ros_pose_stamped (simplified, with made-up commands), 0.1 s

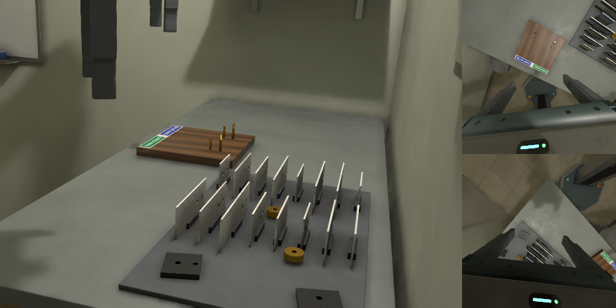R 348 -492 235, 0 0 -100, 0 100 0, 128. L 520 -49 273, 0 0 -100, 0 -100 0, 128. Base. Camera 291 -1109 338, 33 89 -30, 94 -33 6
right_pose: {position: {x: 0.3477, y: -0.4924, z: 0.2354}, orientation: {x: 0.000, y: -1.000, z: -0.001, w: 0.001}}
right_gripper: {position: 0.1280}
left_pose: {position: {x: 0.5203, y: -0.0489, z: 0.2726}, orientation: {x: -1.000, y: -0.001, z: 0.001, w: 0.001}}
left_gripper: {position: 0.1280}
base: {forward: 0.0000, left: 0.0000, turn_left: 0.000}

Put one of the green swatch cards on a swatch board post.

right_pose: {position: {x: 0.3477, y: -0.4928, z: 0.2354}, orientation: {x: 0.000, y: -1.000, z: 0.000, w: 0.001}}
left_pose: {position: {x: 0.5264, y: -0.0495, z: 0.2627}, orientation: {x: -1.000, y: 0.025, z: 0.001, w: 0.001}}
left_gripper: {position: 0.0880}
base: {forward: 0.0000, left: -0.0001, turn_left: 0.000}
